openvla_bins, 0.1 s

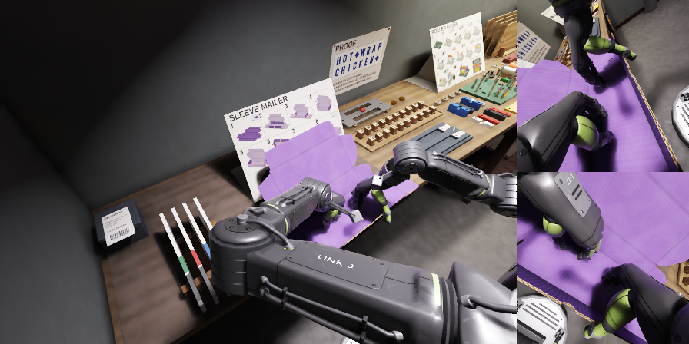R 335 117 798, 21 88 42, -54 -25 81, 90, tips 16 -9 123, 21 97 126, 4 96 125, -13 100 122, -28 100 105. L 215 148 798, 4 75 66, -65 52 -56, 24, tips 15 -29 125, 21 -70 126, 4 -67 126, -12 -65 122, -28 -67 109. Base. Camera 1495, -7 -72 -69

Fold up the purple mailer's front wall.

128 128 129 128 128 128 234 128 128 128 128 128 128 128 129 129 128 128 128 128 128 128 121 124 120 124 120 112 89 128 128 128 128 128 128 128 128 128 128 128 128 128 128 128 128 128 128
